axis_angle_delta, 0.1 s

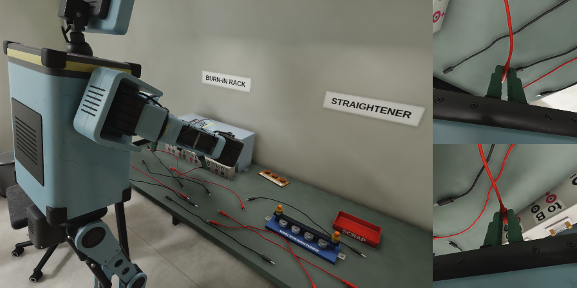R 465 -147 77, 27 -15 -95, 53 85 2, 10. L 408 171 78, -8 24 -97, -89 -46 -4, 10. Base. Camera -321 -797 641, 73 55 -40, 62 -78 7

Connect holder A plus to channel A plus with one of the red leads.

right position: 0.1 1.6 3.3; rotation: 0.20 0.00 0.98 2.5; gripper: 0.0
left position: 0.7 0.1 3.2; rotation: -0.05 -0.17 -0.98 9.1; gripper: 0.0
